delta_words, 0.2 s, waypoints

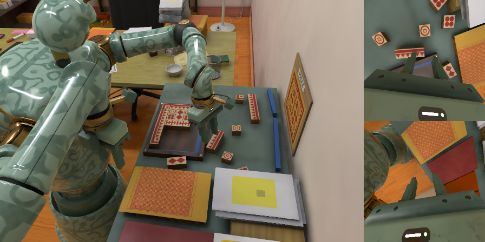R -189 470 393, 0 100 -1, 87 0 -49, 39. L 53 624 607, 14 98 -13, -69 0 -73, 40. Base. Camera 1511, -4 68 74, 100 6 0

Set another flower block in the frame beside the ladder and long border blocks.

R right 0 tipaway 0 L right 45 up 3 near 49 tipnear 3 cw 14 tipright 3 B500500500
